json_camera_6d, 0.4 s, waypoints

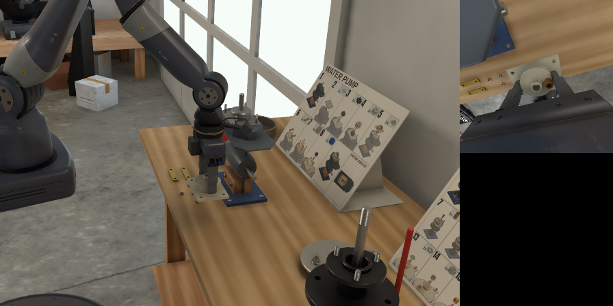R -52 66 1226, -5 90 43, 31 43 -85, 61. Base. Camera 700, 4 -90 -43
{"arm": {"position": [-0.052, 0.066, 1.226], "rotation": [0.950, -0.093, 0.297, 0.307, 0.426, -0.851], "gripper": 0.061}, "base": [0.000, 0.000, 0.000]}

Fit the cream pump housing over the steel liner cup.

{"arm": {"position": [-0.046, -0.078, 1.211], "rotation": [0.950, -0.090, 0.298, 0.307, 0.427, -0.850], "gripper": 0.052}, "base": [0.000, 0.000, 0.000]}
